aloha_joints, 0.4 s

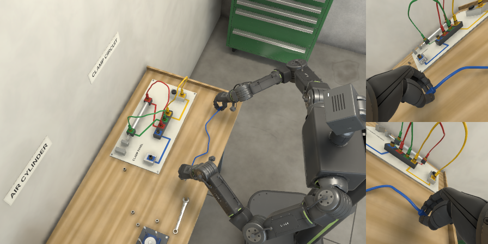R joints 2 63 -16 122 28 -74 69, 457 -358 63, 4 6 -100, 88 -47 0, 8, tips 13 28 104, 20 50 105, 6 48 105, -9 35 47, -18 36 43. L joints 45 15 -49 86 29 -72 31, 588 12 64, -3 -7 -100, -94 33 0, 8, tips 13 -29 104, 20 -50 105, 6 -50 105, -8 -35 48, -18 -34 43. Torso joints 800. Base. Camera 532 671 1600, 6 -52 -85, -100 -9 -1
[0.787, 0.266, -0.864, 1.508, 0.505, -1.249, 0.535, 0.10, 0.013, -0.029, 0.104, 0.020, -0.050, 0.105, 0.006, -0.050, 0.105, -0.008, -0.035, 0.048, -0.018, -0.034, 0.043, 0.039, 1.107, -0.281, 2.126, 0.488, -1.289, 1.200, 0.10, 0.013, 0.028, 0.104, 0.020, 0.050, 0.105, 0.006, 0.048, 0.105, -0.009, 0.035, 0.047, -0.018, 0.036, 0.043, 0.800, 0.000, 0.000, 0.000]

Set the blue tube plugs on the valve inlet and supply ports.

[0.755, 0.284, -0.721, 1.529, 0.718, -1.199, 0.541, 0.00, 0.014, -0.045, 0.098, 0.019, -0.042, 0.102, 0.005, -0.042, 0.101, -0.008, -0.034, 0.048, -0.018, -0.034, 0.043, 0.022, 1.068, -0.213, 2.190, 0.481, -1.247, 1.482, 0.00, 0.015, 0.045, 0.097, 0.018, 0.041, 0.102, 0.005, 0.040, 0.101, -0.009, 0.035, 0.047, -0.018, 0.036, 0.043, 0.800, 0.000, 0.000, 0.000]
